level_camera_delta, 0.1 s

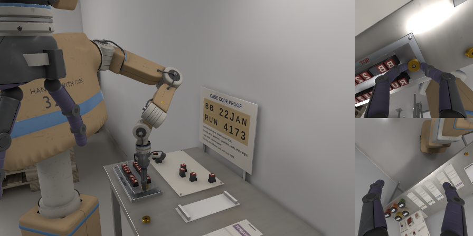R -165 150 303, 0 100 0, 28 0 96, 126, tips 0 -74 146, 0 74 147. L -130 582 948, 0 100 0, 5 0 -100, 25, tips 0 21 146, 0 -20 147. Base. Camera 630, 0 30 95, 100 0 0

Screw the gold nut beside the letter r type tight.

R500500500500500500500i500500500 L501500499500558500485t500490496i500515495 B500500500
